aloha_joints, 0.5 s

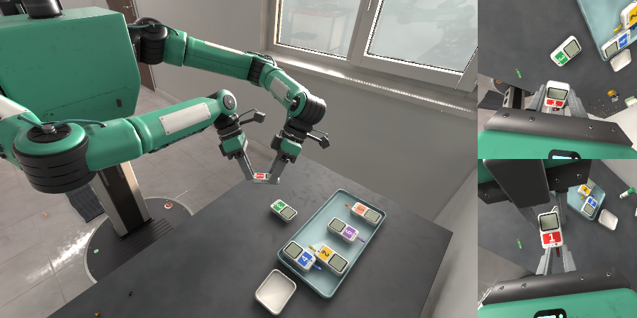R joints 83 -13 -97 82 -128 86 55, 546 237 115, 52 3 -86, 60 -72 34, 20. L joints 58 54 -59 93 -82 84 69, 595 284 108, -8 -47 -88, 61 -72 33, 44. Torso joints 633. Camera 902 -141 589, -57 53 -63, 70 72 -2
[1.009, 0.941, -1.023, 1.616, -1.433, 1.460, 1.200, 0.40, 1.442, -0.233, -1.699, 1.425, -2.228, 1.497, 0.958, 0.18, 0.633]

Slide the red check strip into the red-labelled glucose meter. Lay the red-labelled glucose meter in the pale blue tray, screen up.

[1.025, 0.926, -1.023, 1.558, -1.448, 1.473, 1.112, 0.27, 1.436, -0.205, -1.702, 1.496, -2.238, 1.504, 0.993, 0.18, 0.633]
